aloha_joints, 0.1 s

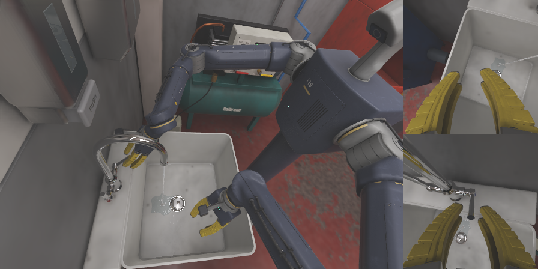R joints 79 16 -91 84 -152 82 55, 742 5 952, 52 10 -85, -2 -99 -13, 36. L joints 98 49 -120 135 -159 94 84, 506 273 962, 44 15 -88, 31 -95 0, 42. Camera 645 366 1623, -26 -55 -80, -97 19 18
[1.707, 0.858, -2.091, 2.349, -2.778, 1.643, 1.466, 0.38, 1.376, 0.276, -1.586, 1.473, -2.660, 1.432, 0.968, 0.32]

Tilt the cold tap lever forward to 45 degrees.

[1.707, 0.859, -2.091, 2.349, -2.779, 1.644, 1.466, 0.37, 1.380, 0.279, -1.587, 1.482, -2.660, 1.438, 0.970, 0.31]
